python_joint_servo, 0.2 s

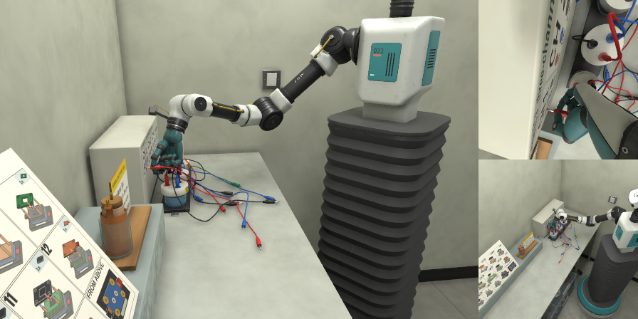R joints 27 33 79 44 -75 149, 600 -443 151, 88 35 -32, -27 -20 -94, 0, tips 16 40 109, 18 59 110, 6 46 62, -10 43 56, -22 42 51. Torso joints 452. Base. Camera 1129 409 512, -69 -65 -33, -68 73 0
arm.servo_j([0.465, 0.584, 1.374, 0.764, -1.311, 2.601])
arm.gripper.move(0.000)
arm.move_thumb(0.016, 0.040, 0.109)
arm.move_index(0.018, 0.059, 0.110)
arm.move_middle(0.006, 0.046, 0.062)
arm.move_ring(-0.010, 0.043, 0.056)
arm.move_little(-0.022, 0.042, 0.051)
torso.move(0.452)
base.move(0.000, 0.000, 0.000)

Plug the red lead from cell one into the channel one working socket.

arm.servo_j([0.480, 0.576, 1.350, 0.758, -1.308, 2.588])
arm.move_thumb(0.023, 0.069, 0.085)
arm.move_index(0.025, 0.031, 0.088)
arm.move_ring(-0.010, 0.043, 0.055)
